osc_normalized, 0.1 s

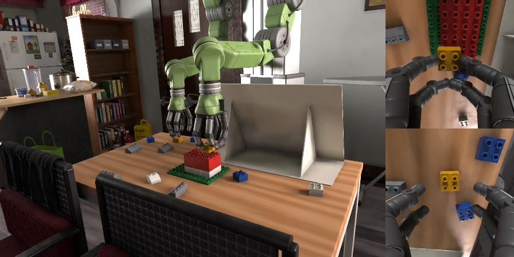R 280 -129 52, 0 0 -100, -86 -52 0, 68, tips 18 -42 146, 18 42 147, -18 41 147, -18 -41 146. L 375 260 107, 0 0 -100, -93 -36 0, 24, tips 18 19 146, 18 -21 146, -18 -5 141, -18 5 140. Base. Camera 795 893 358, -48 -84 -25, -86 50 -6

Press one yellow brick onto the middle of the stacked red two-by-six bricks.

[0.000, 0.000, 0.000, 0.000, 0.000, 0.000, -0.08, 0.000, 0.000, 0.000, 0.000, 0.000, 0.000, 0.000, 0.000, 0.000, 0.000, 0.000, 0.000, 0.002, -0.003, -0.006, 0.000, 0.000, 0.000, 0.85, 0.000, 0.000, 0.000, 0.000, 0.000, 0.000, 0.000, 0.000, 0.000, 0.000, 0.000, 0.000, 0.000, 0.000, 0.000]
